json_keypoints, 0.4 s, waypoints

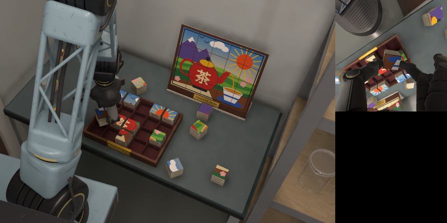R 478 39 145, 7 8 -99, 68 72 11, 41, tips 0 -33 176, 30 113 166, 0 31 178, -30 114 165. Base. Camera -281 -322 1242, 60 12 -79, 27 -96 6
{"arm": {"points": [469.5, 29.4, 264.5, 457.5, 16.8, 141.9, 499.2, 60.8, 148.4], "thumb": [0.0, -33.3, 175.7], "index": [30.3, 113.2, 165.8], "middle": [0.0, 31.0, 178.0], "ring": [-30.3, 114.1, 165.1]}, "base": [0.0, 0.0, 0.000]}

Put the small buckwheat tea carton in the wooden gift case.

{"arm": {"points": [459.3, -49.7, 260.5, 454.7, -59.9, 138.9, 473.4, -18.0, 143.4], "thumb": [0.0, -30.7, 175.1], "index": [30.3, 113.8, 165.2], "middle": [0.0, 26.3, 177.3], "ring": [-30.3, 113.7, 165.4]}, "base": [-0.1, 0.0, 0.000]}
